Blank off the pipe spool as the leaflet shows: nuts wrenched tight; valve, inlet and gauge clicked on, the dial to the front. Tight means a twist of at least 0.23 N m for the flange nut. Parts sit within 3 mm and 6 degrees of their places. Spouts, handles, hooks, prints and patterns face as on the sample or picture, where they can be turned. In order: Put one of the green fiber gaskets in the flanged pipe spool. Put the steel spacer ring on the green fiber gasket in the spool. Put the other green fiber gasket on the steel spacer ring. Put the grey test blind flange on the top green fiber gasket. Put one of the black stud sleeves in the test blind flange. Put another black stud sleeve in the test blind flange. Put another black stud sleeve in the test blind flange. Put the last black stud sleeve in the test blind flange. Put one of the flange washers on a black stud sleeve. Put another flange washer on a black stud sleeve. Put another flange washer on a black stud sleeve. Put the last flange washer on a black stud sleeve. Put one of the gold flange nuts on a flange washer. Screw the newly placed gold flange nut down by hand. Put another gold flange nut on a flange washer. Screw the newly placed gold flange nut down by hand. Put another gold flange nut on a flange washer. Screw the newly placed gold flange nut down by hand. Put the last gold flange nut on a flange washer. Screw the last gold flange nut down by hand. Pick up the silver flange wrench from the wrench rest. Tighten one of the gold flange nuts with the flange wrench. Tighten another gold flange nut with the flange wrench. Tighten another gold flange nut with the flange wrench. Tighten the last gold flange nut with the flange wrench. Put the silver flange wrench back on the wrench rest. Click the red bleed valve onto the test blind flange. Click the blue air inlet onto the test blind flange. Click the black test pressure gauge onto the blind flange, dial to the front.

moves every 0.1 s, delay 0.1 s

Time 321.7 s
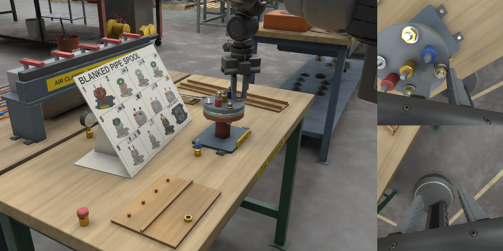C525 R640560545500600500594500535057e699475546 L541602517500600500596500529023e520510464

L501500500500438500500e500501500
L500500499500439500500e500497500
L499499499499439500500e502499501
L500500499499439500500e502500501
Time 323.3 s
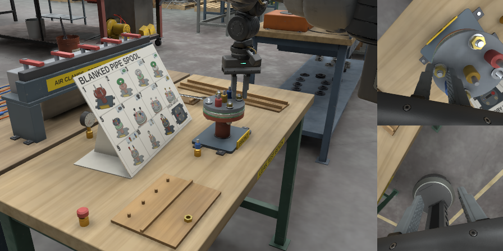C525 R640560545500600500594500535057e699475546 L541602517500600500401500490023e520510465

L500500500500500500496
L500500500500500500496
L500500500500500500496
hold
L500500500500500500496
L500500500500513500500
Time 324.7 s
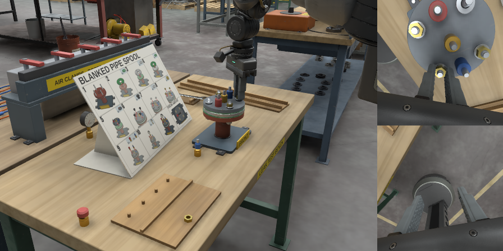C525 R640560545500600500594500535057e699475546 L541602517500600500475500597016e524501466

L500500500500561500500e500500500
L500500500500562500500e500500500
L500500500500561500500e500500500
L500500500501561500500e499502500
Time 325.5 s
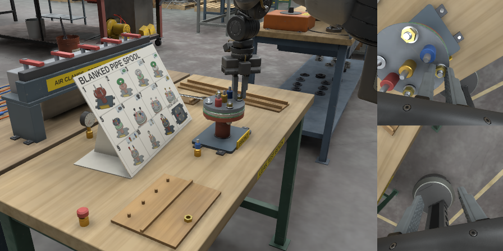C525 R640560545500600500594500535057e699475546 L541602517500600500600500508016e525500466

L500500500500562500500e500500500
L500500500500561500500e501498500
L500500500500562500500e499499499
L500500500500548500500
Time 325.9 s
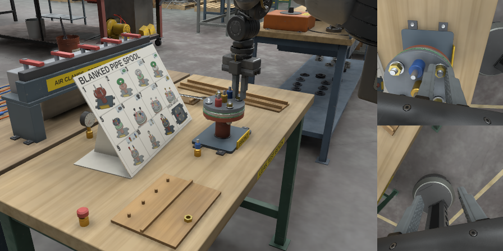C525 R640560545500600500594500535057e699475546 L541603517500600500570500428016e525500466

L500500500500525500500
hold
hold
hold
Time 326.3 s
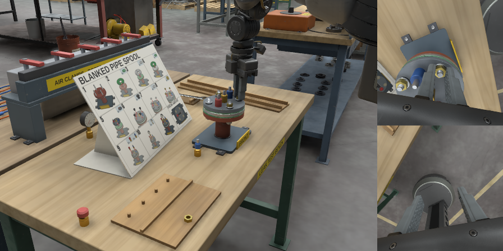C525 R640560545500600500594500535057e699475546 L541603517500600500543500410016e526500466

L500500500500500500510
L500500500500500500508
hold
hold
L500493499
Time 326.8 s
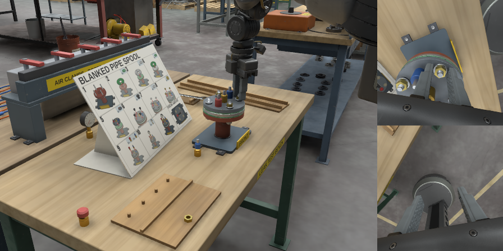C525 R640560545500600500594500535057e699475546 L541603517500600500543500409024e526500466

L500481499
L498472495500497500500
L495471486500492500500
L489481472500485500500
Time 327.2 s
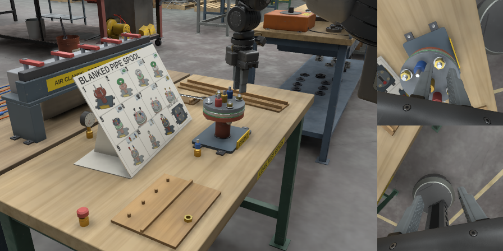C525 R640560545500600500594500535057e699475546 L541595516500600500545500411024e525495465

L483496459500478499500
L479508449500473499500
L478514445500471500500
L478513445500470500500
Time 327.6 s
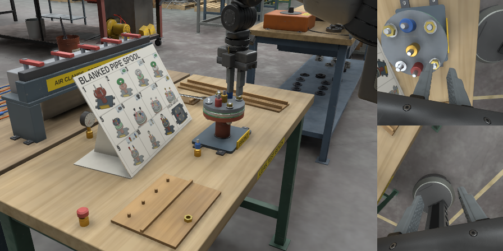C525 R640560545500600500594500535057e699475546 L534594499500600500571500430024e511492454

L479512446499470500500
L479512445499470500500
L479513446499470500500
L478513446500470500500
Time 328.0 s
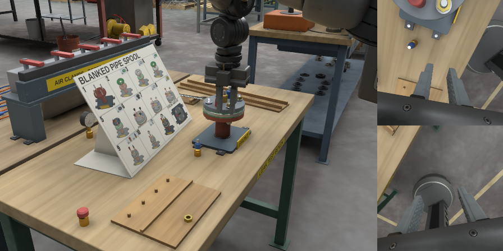C525 R640560545500600500594500535057e699475546 L526599476500600500594500466024e496496437

L479513446500470500500
L479513445499471500500
L479513445499471500500e476520444
L479512446500470500500
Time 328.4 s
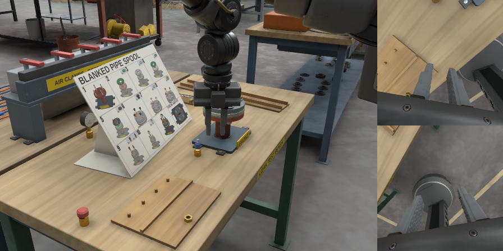C525 R640560545500600500594500535057e699475546 L518604453500600500600500508024e485501418

L479512446500470500500e484521436
L478512446500471500500e489520432
L478513446500471500500e495519432
L479513447499471500500
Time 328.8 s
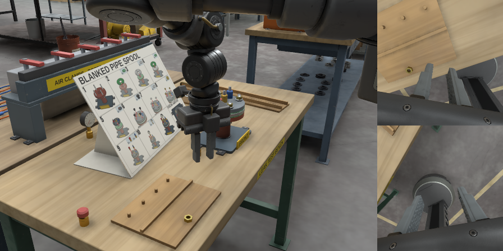C525 R640560545500600500594500535057e699475546 L509609431500600501587500549024e479510390

L481514449499472500500
Re500500500 L485518459500478500500e508518447
L490526474500486500500e507520469
L495530488500493500500e503516492
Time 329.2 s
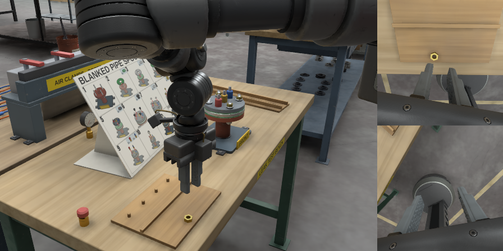C525 R640560544500600500594500535057e699475546 L503616412500600500565499576024e481517364

L498529497
L499521500
L500510501
hold
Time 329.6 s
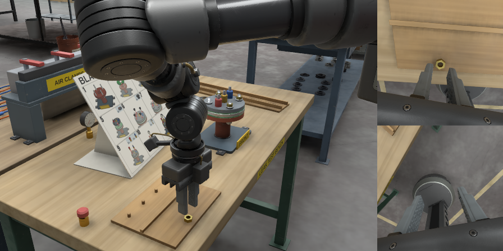C525 R640560545500600500594500535057e699475546 L502627410501600500562500579024e481522363

hold
hold
L500505500
L501510500
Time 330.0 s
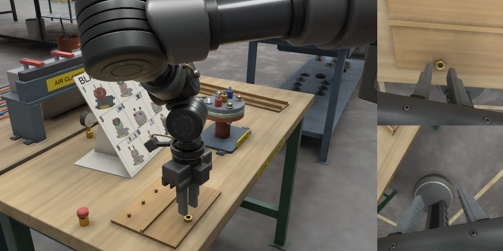C525 R640560545500600500594500535057e699475546 L502627410500600500562499578024e481523363

L501512499
L500511499
L500510500e501509501
L500508501e501508501
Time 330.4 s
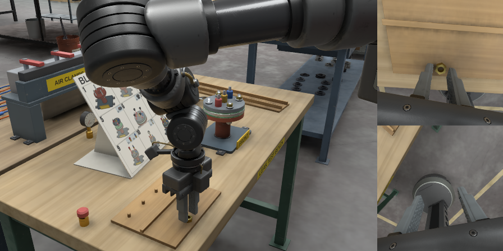C525 R640560545500600500594500535057e699475546 L502632410500600500562500578024e481525364

L500505500e501505501
Le500501499
hold
hold
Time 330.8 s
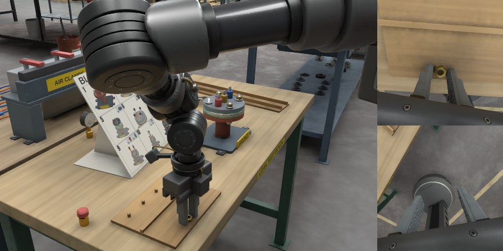C525 R640560545500600500594500535057e699475546 L502634410500600500562500578024e481527365

hold
L500500500500500500496
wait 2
L500500500500500500496
hold
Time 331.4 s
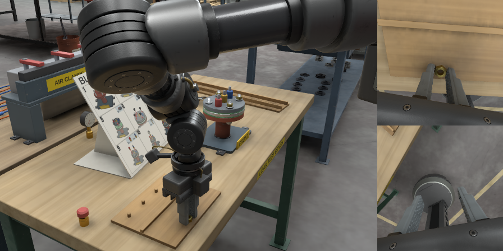C525 R640560545500600500594500535057e699475546 L502634410500600500562500578020e481527364

L500500500500500500496
hold
L500500500500500500496
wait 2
L501489501500499500500
L501478505500497500500
L503474518500490500500
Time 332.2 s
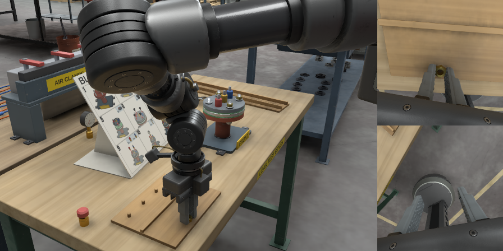C525 R640560545500600500594500535057e699475546 L502632410500600500562500579016e481526364

L506477532499482500500
L508479545499476500500
L509481551499472500500
L509482554500470500500
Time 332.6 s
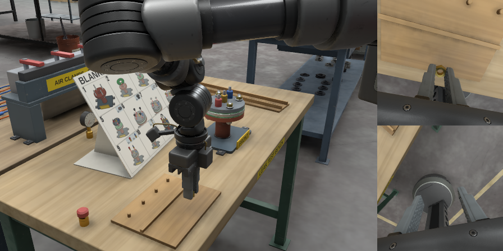C525 R640560544500600500594500535057e699475546 L504622421500600500543500590016e479523374

L510482552500470500500
L510481552500470500500e504487553
L509481552500470500500
L509481553500470500500
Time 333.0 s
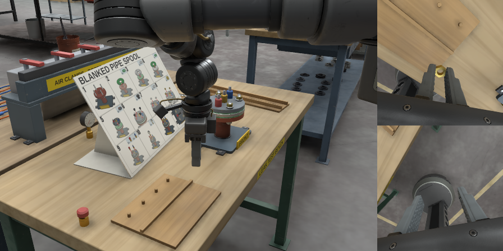C525 R640560545500600500594500535057e699475546 L507615443500600500501500600016e479520397

L510482553500470500500e512485548
L509482553500470500500e516482548
L509481552500470500500e518483545
L510481552500470500500e521480544
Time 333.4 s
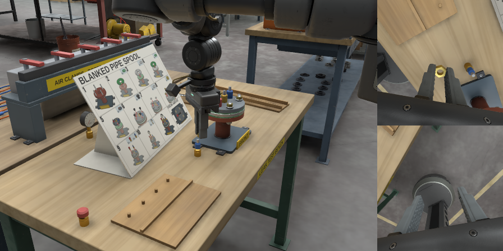C525 R640560545500600500594500535057e699475546 L510607465500600500460500592016e484513417

L509480553501470501500e525481545
L509482553500470501500e526486542
L510482553500470500500e529486541
L509482552501470500500e531488539
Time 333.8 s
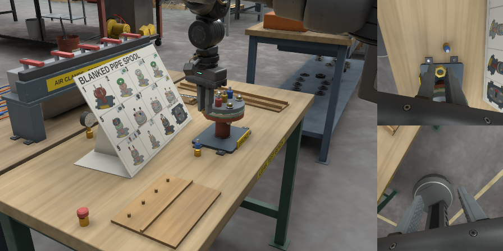C525 R640560545500600500594500535057e699475546 L514599487500600500425500566016e493506436

L508482549501472500500e531493536
L507490538500478500500e527500529
L505497527500484500500
L502508515501491500500
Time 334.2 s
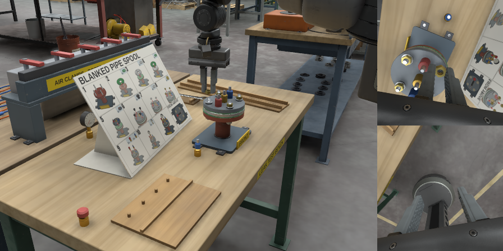C525 R640560545500600500594500535057e699475546 L517593507500600500406501533016e505503451

L500515505
L499513500
hold
hold
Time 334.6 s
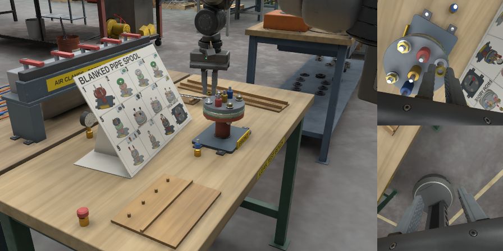C525 R640560545500600500594500535057e699475546 L517597511501600500403500525016e508507454

hold
L501504500
L500508499
L500510499
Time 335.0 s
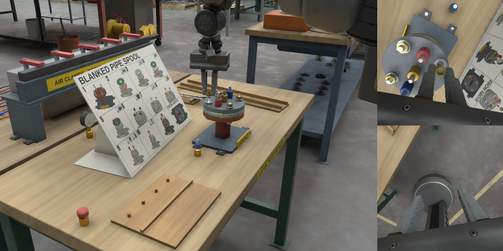C525 R640560545500600500594500535057e699475546 L517598511500600500403500526016e508507454

L500509500
hold
L501502500
hold
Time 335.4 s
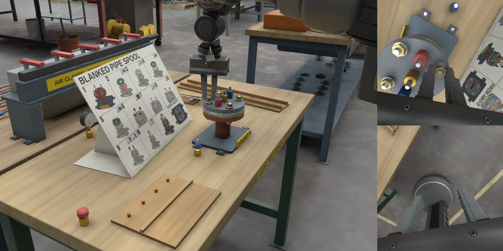C525 R640560545500600500594500535057e699475546 L517601511500600500403500526016e508510454

hold
L501501500500523500500
L501501499500547500500
L501501499500560500500e505486503
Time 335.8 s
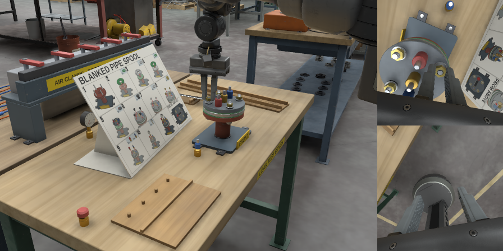C525 R640560545500600500594500535057e699475546 L517601511500600500411500545016e508509455

L501501499500560500500
L500501500500560501500
L500501500500559500500
L500501500500560500500e504493502
